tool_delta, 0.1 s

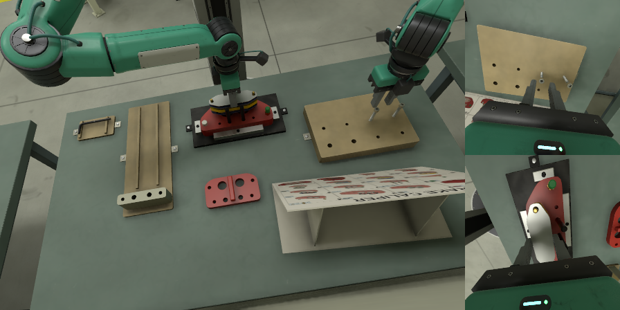R -71 631 521, -1 100 0, 13 0 -99, 43. L 337 618 457, 0 100 0, 99 0 14, 27. Base. Camera 1541, -10 89 45, 99 11 0

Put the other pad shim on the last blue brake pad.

R500499502500500500486 L500500500 B500500500
